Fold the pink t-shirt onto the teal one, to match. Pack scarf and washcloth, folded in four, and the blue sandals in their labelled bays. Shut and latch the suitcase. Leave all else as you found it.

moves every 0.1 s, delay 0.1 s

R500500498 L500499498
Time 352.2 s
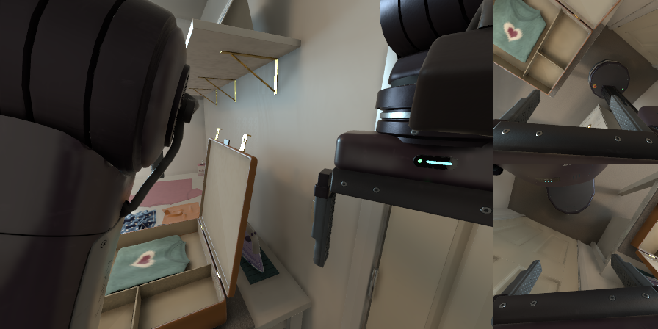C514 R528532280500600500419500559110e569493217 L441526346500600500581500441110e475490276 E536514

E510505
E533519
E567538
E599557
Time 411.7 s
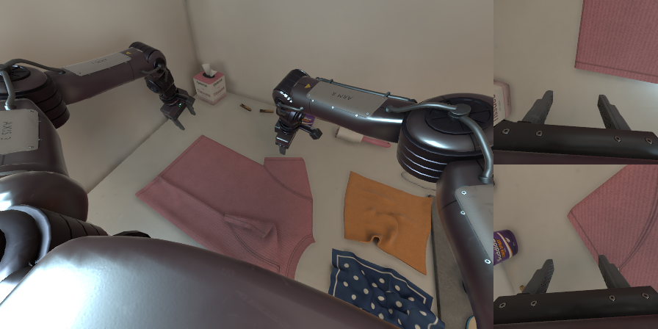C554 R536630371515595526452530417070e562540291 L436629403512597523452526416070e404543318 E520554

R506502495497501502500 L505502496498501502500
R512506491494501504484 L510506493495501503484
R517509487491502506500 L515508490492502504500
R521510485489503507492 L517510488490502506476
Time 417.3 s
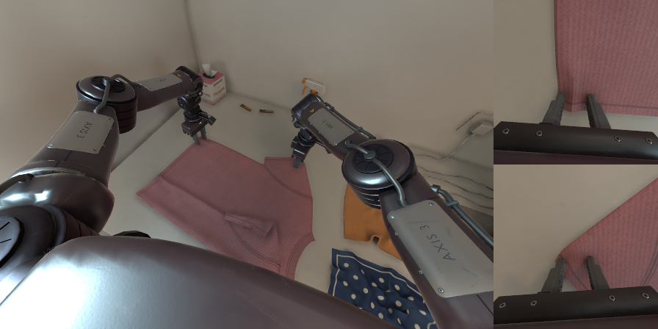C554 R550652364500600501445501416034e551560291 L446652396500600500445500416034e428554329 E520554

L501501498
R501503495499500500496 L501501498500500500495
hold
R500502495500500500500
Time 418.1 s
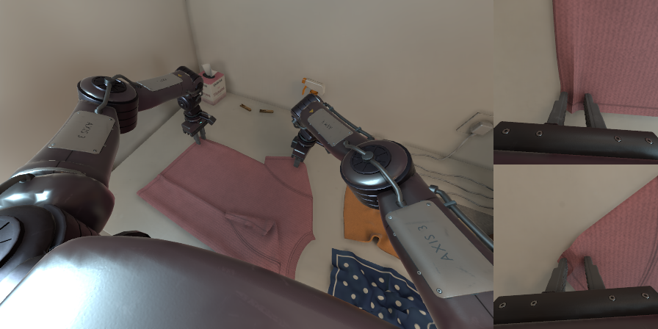C554 R550652365500600501445501416026e551560291 L446652396500600499445499416025e429554329 E520554

hold
R500502495500500501495 L500502498500500500496
hold
hold
L501501498
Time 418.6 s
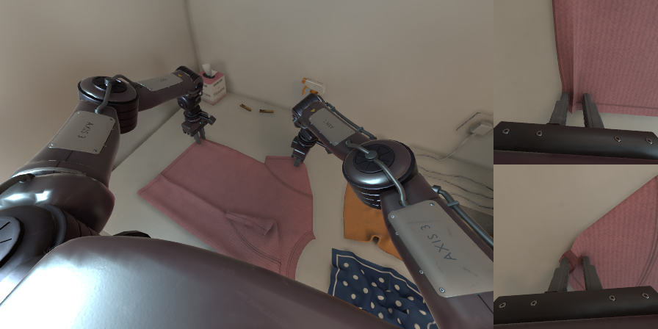C554 R550652364499600501445500416021e551560291 L446652396500600499446499416021e429554329 E520554

R501503495499500499496 L501501498501500500496
hold
R500502495500500500500
hold
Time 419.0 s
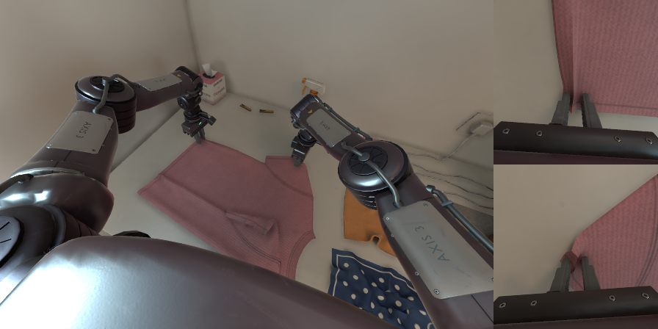C554 R551652364500600500445500416018e551560291 L446652396500600500446500416017e428554329 E520554

R501502495500500500496 L500501498500501500496
hold
L500501498500500500500
hold
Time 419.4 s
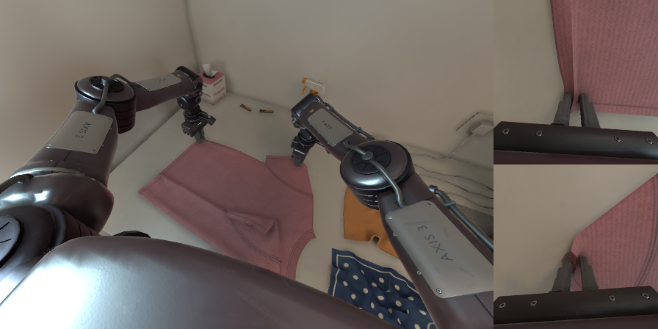C554 R550652364500600500445501416014e551560291 L446652396500600500445500416014e428554329 E520554

R500501495500500500493 L500501498500500500493
R500501495500500500493 L500501498500500500493
R501502495500500500495
hold
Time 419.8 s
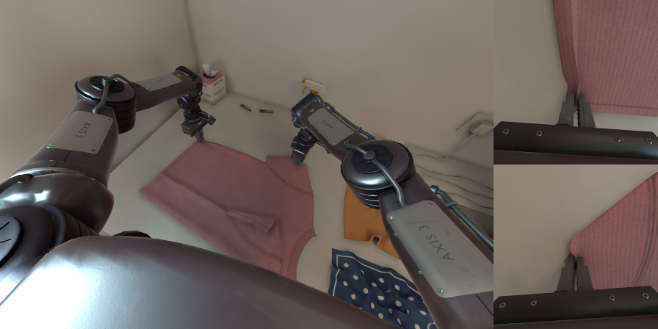C554 R550652364500600501445501416004e551560291 L446652396500600500445500416005e428554329 E520554

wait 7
R501503495
hold
R500502495
hold
hold
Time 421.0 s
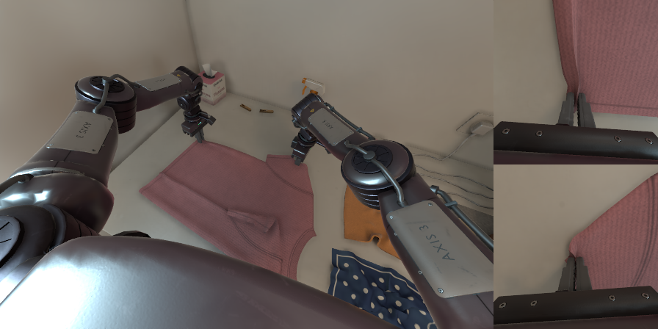C554 R550652364500600501445501416002e551560291 L446652396500600500445500416005e428554329 E520554

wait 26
R501503495
hold
R501502495
hold
hold
hold
hold
hold
hold
R501503495
hold
hold
R501502495
hold
hold
L500502498
hold
hold
R500497494e508494501 L500499498
R500490493e519484502 L500497497501500500500
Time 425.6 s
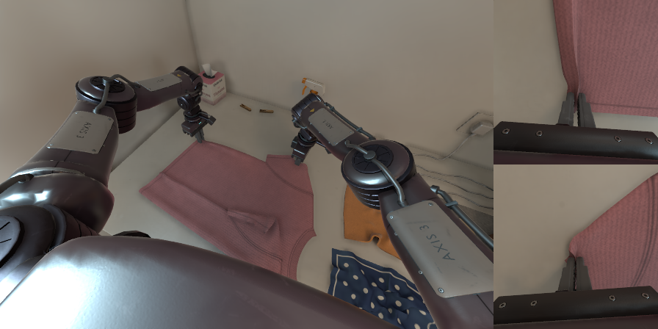C554 R550652364500600501445501416002e553559291 L446652396500600500445500416005e428554329 E520554

R500482492e523478501 L500494497502500499500
R498476490501500500500e523480500 L500491496503500499500
R497475489502500499500 L499490495503500499500
R496478488 L499491495503500498500
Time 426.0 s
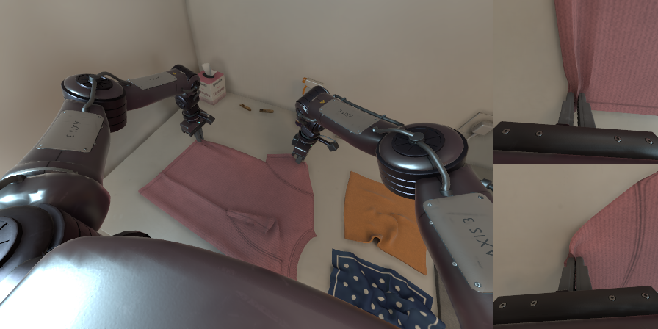C554 R549644362501600502445502416002e565548290 L446650395501600503445503416005e421552326 E520554

R495480488 L499492497
R495481488501499499500 L499493497502500499500
R494482488 L499493495503500499500
R494482486501500499500 L498493494503499499500
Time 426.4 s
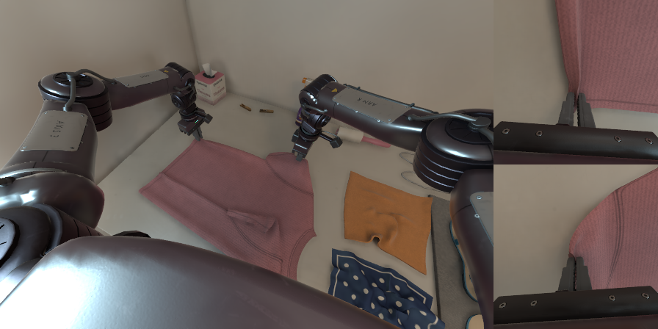C554 R546634357502600504446504416002e573542288 L445646394504600507445508417005e415550324 E520554

R492483484 L498493494502500498500
R491484483501500500500e508487496 L498493494502500498500
R490486482501500500500e505482496 L497494494502500499500
R490487482501500499500 L497495493502500499500
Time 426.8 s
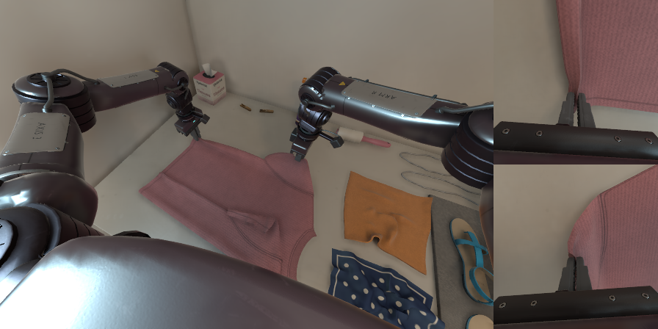C554 R543628351503600505446506416002e578535286 L444644392506599510446511417005e409549321 E520554

R490488482 L498495493502500499500
R490489482501500500500e503490497 L497495493502500499500
R490491481501500500500e501487497 L497496494502500498500
R490492481501500499500e500489497 L497496494
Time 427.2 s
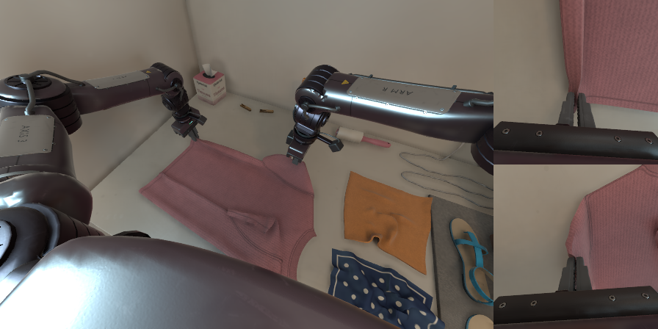C554 R538624344504600507446508416002e580530284 L443643390508599513446515417005e404548318 E520554

R489492480e500493498 L497496493502500499500
R488493480501500500500e499491498 L497496493502500499500
R489493480e497488498 L497497493502500499500
R489495480501500499500e496491499 L497497493502500499500
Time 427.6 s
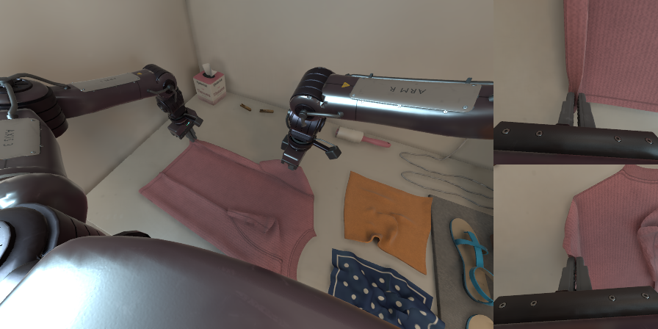C554 R533620336505600508446510416002e581524282 L441641387510598515447518417005e399548315 E520554

R488496480e497496500 L497497493502500499500
R488497479e498498500 L497498493502500499500
R489498480501500500500 L497499493502500499500
R489499480501500499500 L497499493502500499500
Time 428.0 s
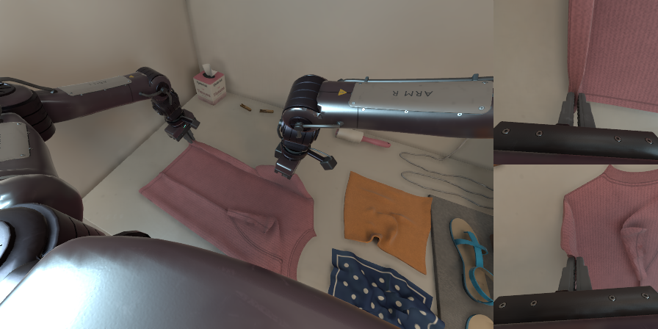C554 R528619327506599510446511417002e581523282 L440641385511598518447521418005e395548312 E520554

R488501480501500499500e492493501 L496499493502500499500
R488502479e489490501 L497499493502500498500
R488502479501500500500e491494501 L497500493502500498500
R488503479501500499500e492499503 L497500493
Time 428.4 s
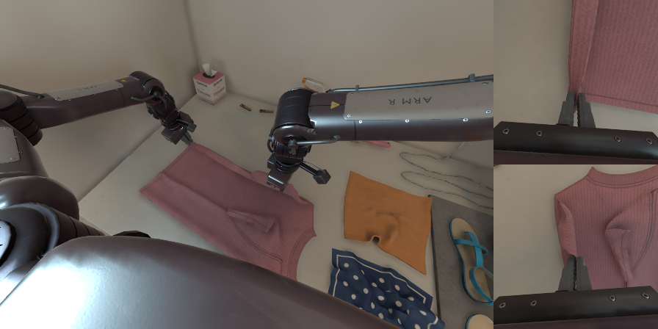C554 R522620319507599511446513417002e578520282 L438641383513597521447525419005e391548308 E520554

R489504480501500499500e492502504 L497500493502500499500
R489504481e492503504 L497500493
R489505481501500500500e491503504 L496501493502500499500
R489506481502500499500 L497500493502500499500
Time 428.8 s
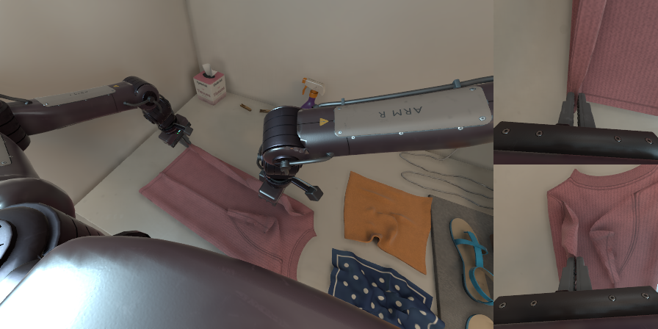C554 R517621311508599512446515417002e574520284 L437641380515596523448528419005e388548304 E520554

R489507481 L497501493502500498500
R489509481501500499500 L497502494503500498500
R490511481501500499500 L497502494
R490513482502500499500 L497502494502500499500
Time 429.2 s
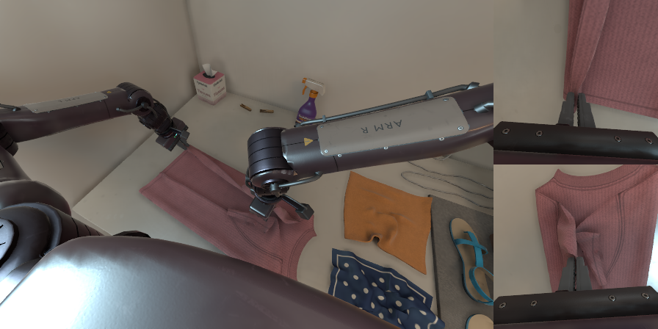C554 R511626302510598515447518417002e569523286 L435643378517595527449532420005e385548300 E520554

R491514484 L498503494503500499500
R492515485501500500500 L498504494503500499500
R493515487501500500500 L499504496502500498500
R494516489502500499500 L499504496502500498500
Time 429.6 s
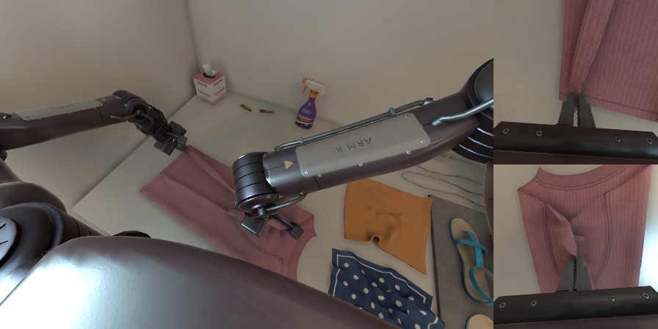C554 R508632297511598516447519418002e563527289 L434644376519594530449535421005e383549297 E520554

R495518490502500499500 L498504496503500498500
R496519491502500499500 L498505497503500498500
R497519492e489518504 L499505497503500499500
R498518494501500499500 L500504497502500499500
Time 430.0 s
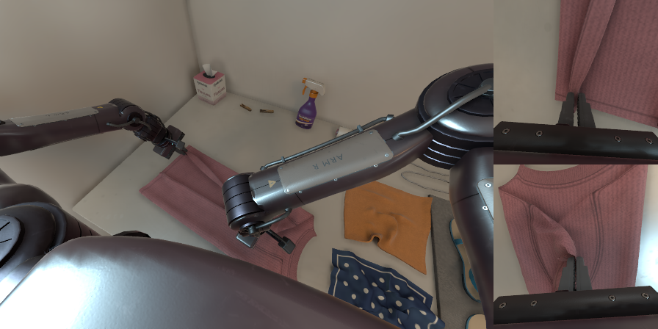C554 R506640293512598518447522418002e557534291 L433647375521592533450539423005e382549295 E520554

R499515496 L500504498502500499500
R499511496501500500500 L500503499
R500505498501500500500
R500501499 L501499499
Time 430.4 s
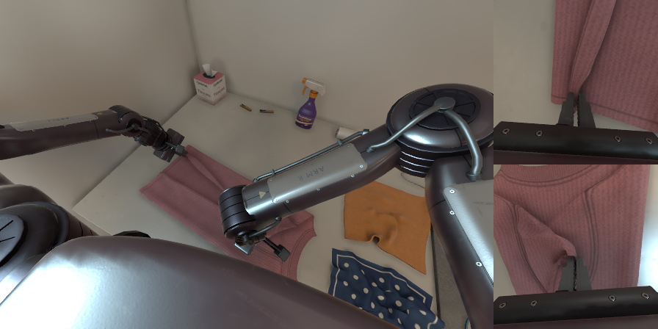C554 R505647292513597519447523418002e555538292 L433649375522591535451542424005e381549294 E520554

hold
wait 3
R501499500
L501499500
R500500500
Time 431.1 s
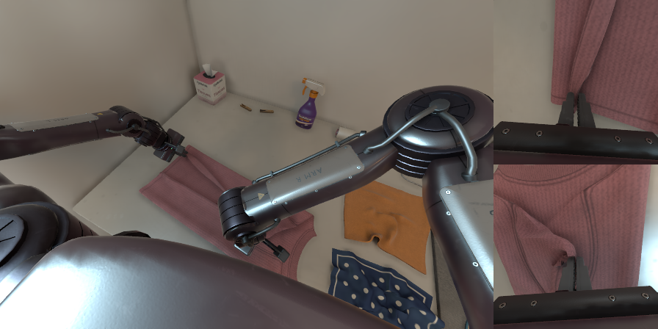C554 R505647292513597520447523418002e555538292 L433649375522591535451542424005e382549294 E520554

hold
hold
hold
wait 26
L499497497501501499500
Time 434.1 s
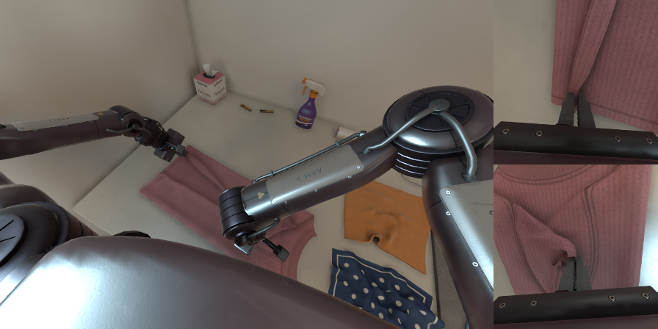C554 R505647292513597520447523418002e555538292 L433649375522591535451542424005e382549295 E520554

L497495495
L496495493
L496497493
R501499499 L496499493
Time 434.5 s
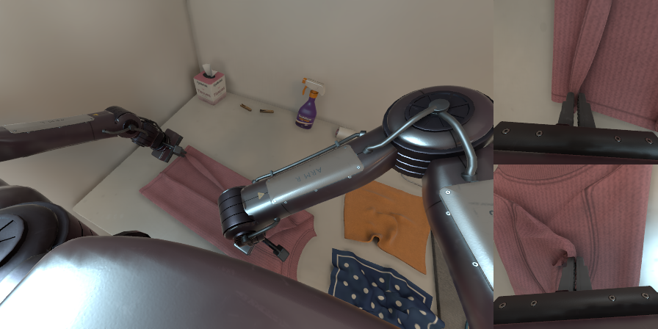C554 R505647292513597520447523418002e555538292 L432648373524590536450543425005e380549291 E520554

R501499499500500500523 L496499493500500500520
hold
L500498498
hold
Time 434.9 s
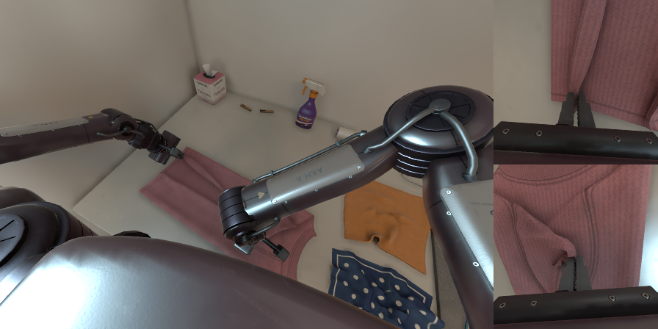C554 R505647292513597519447523418010e555538292 L430648371524590536450543424014e379549290 E520554

hold
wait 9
R500500499500500500517 L500499498500500500517
L500497498
R501499499501500500520 L501496499500500500520
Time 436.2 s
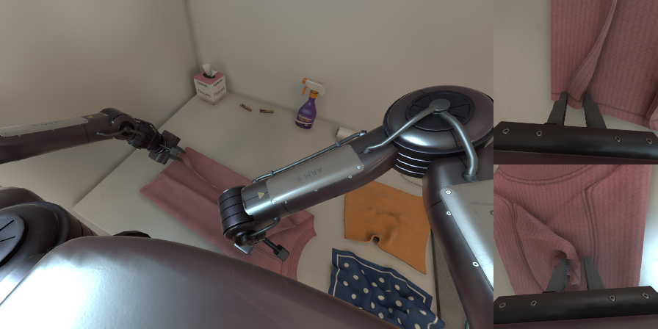C554 R505647292513597519447523418025e555538292 L430648371524590535450543424025e379549290 E520554

L501496499
R501499499500500500500 L501496499500500501500
R500496499499500501500 L500497499497500503500
R499494499497500502511 L500498498493500504511
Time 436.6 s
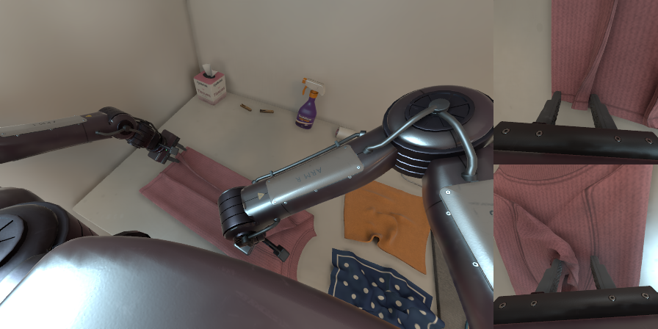C554 R505646292513597520447524418045e555537292 L430646371523591535450541424045e379549291 E520554

R499496497495500503500 L500500497490500506500
R498499496494500504508 L498501495488500508508
R496500493493500505500 L497501494488500508500
R495500491493500505500 L496501492488500508500
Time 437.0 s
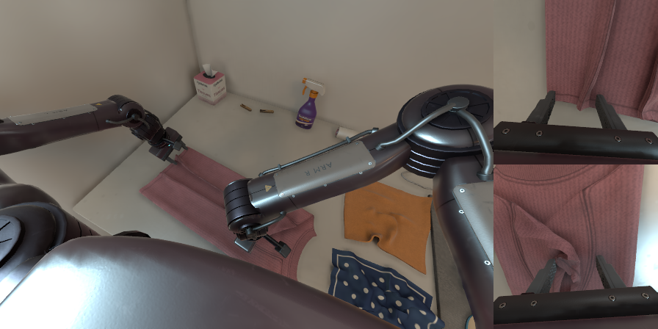C554 R504645291508599512446514417064e561538291 L429647370514597520447524419064e384549299 E520554

R493501486493500504500 L493502487489500508500
R491502482493500504500 L490503483490500507500
R489501481494500504500 L489502481491500506500
R489499482495500504500 L489499481492500506500
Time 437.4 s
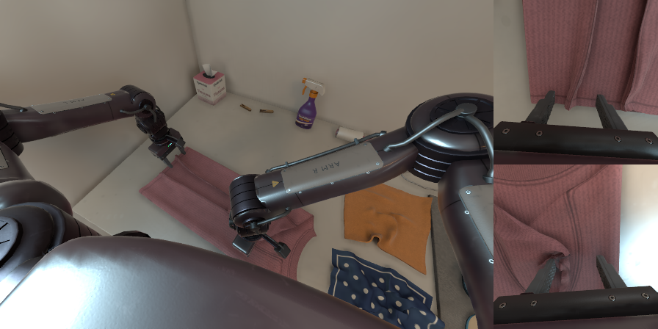C554 R500646285501600501446502416064e563541291 L426648364503600504445505417064e388549304 E520554

R491497485495500503500e500503500 L490497483493500505500
R494494488496500503500e502499500 L493496486495500503500e501496503
R497492493e501496499 L496493491
R500491497500500500500 L497491494500500500500
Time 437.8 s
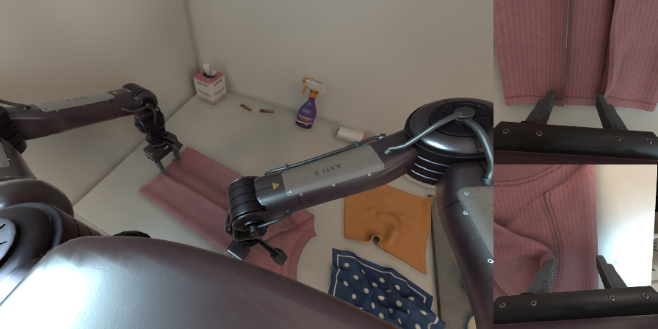C554 R496644280497600495446494416064e564540291 L422647358497600495445494417064e388548303 E520554

R501489499501500499500 L498490495501500499500
R501487500502500499500 L499487496502500499500
R501485500 L499485497
R501483500501500499500 L500482497502500499500
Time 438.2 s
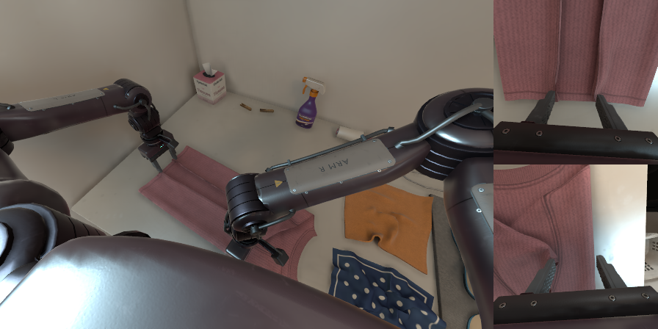C554 R496638280498600497446496416064e564536291 L421642356498600497445496417064e385547300 E520554

R501481500502500499500 L500480498
R501480499502500499500 L499479498501500499500
R502480500 L500478498501500499500e497494496
R502482500501500499500 L501479498
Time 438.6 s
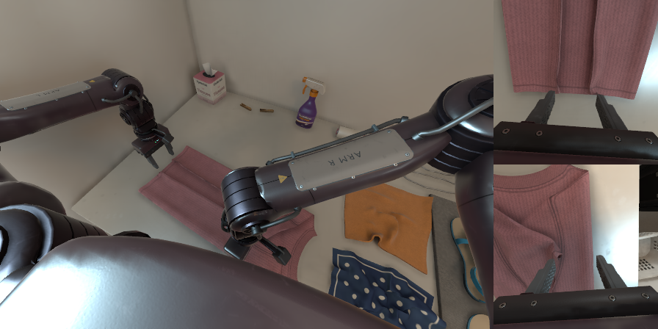C554 R497630280499600499446498416064e565531290 L420633356500600499445499417064e383545296 E520554

R502485500e497487497 L501483498501500500500
R500488500e498487497 L500487499
R500492500e499492498 L500492499
hold
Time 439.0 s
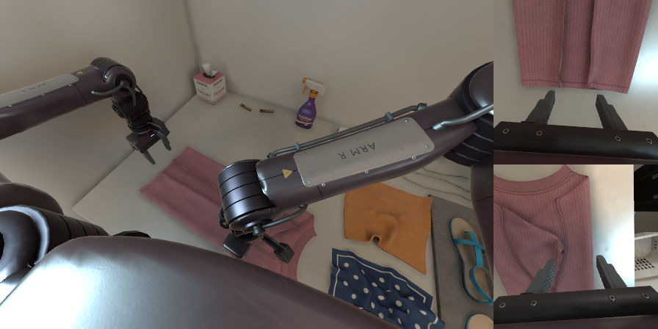C554 R497625281500600500446500416064e564527289 L420627356500600500445500417064e382545295 E520554

hold
R509500505501499500500 L500499497500496500500
R517501511501497500497 L499500495500492500497
R525501516500496500500 L499500494500489500500
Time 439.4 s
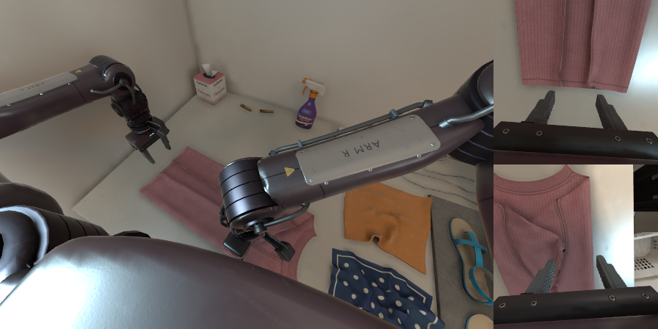C554 R500625284500600500447500415064e568527288 L420627355500600500450500413064e382546295 E520554

R530501520500495500500 L499500493500486500500
R531502522500494500500 L498500493500485500500
R531502522500494500497e521495490 L497500493500485500497
R531501522501495499500 L497500492500485500500
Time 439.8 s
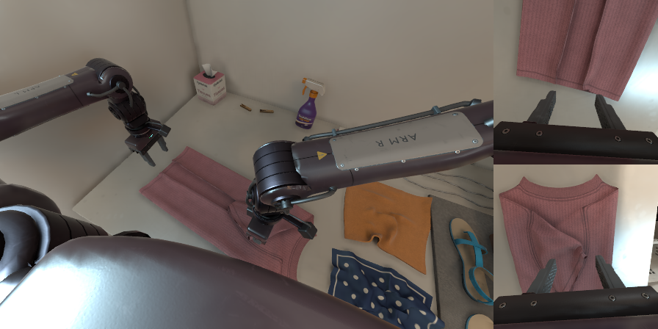C554 R512626292500600500454500411058e580525284 L419628353500600500467500406058e380546292 E520554

R531501522501495500500 L497501492500485500500
R531502521500494500500 L498500493500485500500
R532502522500494500497 L499500493500486500497
R532501522500495500500 L498500492500486500500
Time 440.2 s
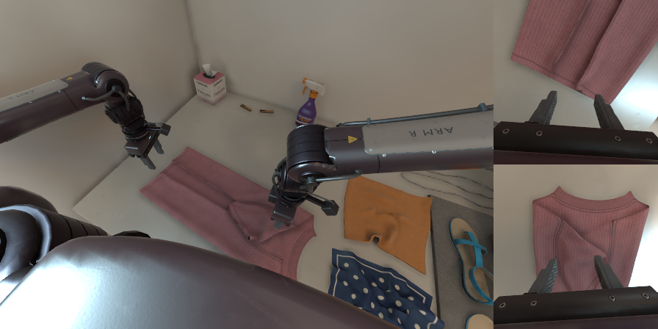C554 R525627302500600500462500408055e589524279 L418628351500600500490500401055e379546290 E520554

R531501522501495500500e511496491 L497501492500485500500
R530501522501495500500 L497501492500485500500
R531501522500495499497 L497500492500485500497
R531501522500494500500 L498500493500486500500
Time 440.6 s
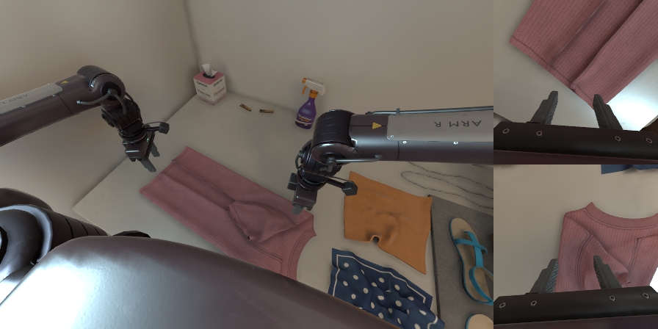C554 R539627312500600500469500405052e594523275 L416629348500600500513500401052e377547287 E520554

R531501522501494500500 L499500493500486500500
R532501522501495500500 L498500493500485500500
R532502521500495500497 L497500493500485500496
R531502522500495500500e498499501 L498500493500485500500
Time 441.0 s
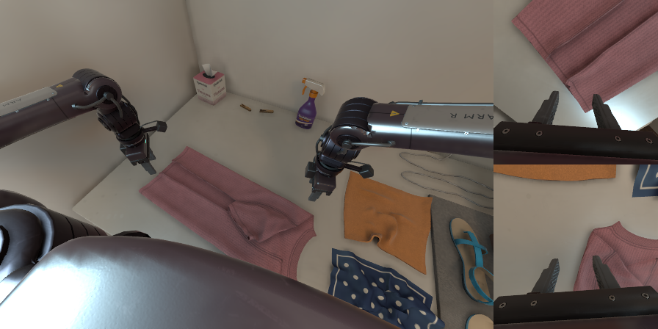C554 R553628322500600500478500403049e597523272 L415629345500600500535500406048e376547284 E520554

R530501522500495499500 L498500493500486500500
R530500522501494499500 L497501492500486500500
R531501521501494500497e503511502 L497501492500485500497
R532502521501495500500e502514504 L498500493500485500500
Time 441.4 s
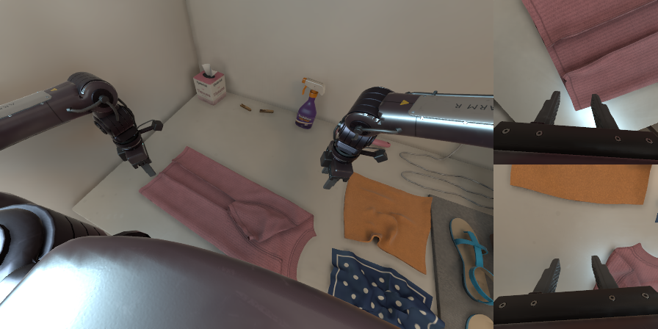C554 R566629333500600500486500401046e597525273 L414630342500600500555500416045e375547281 E520554

R532502522500495500500e498513506 L499500493500485500500
R530501522500494500500e496516508 L498500493500486500500
R530501521500495500497e494516509 L497501492500486500500
R528501519501495500500e491513510 L498500493500486500500
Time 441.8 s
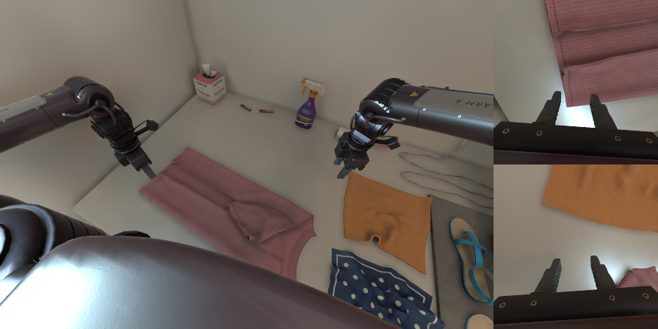C554 R580630343500600500495500400043e596531276 L412631340500600500572500431045e374547278 E520554

R525501518501495499500e490514510 L499500493500488500497
R520501514501497499500 L499500495500491500500
R515501509500498500500 L499500496500493500500
R509500504 L499499497500496500500
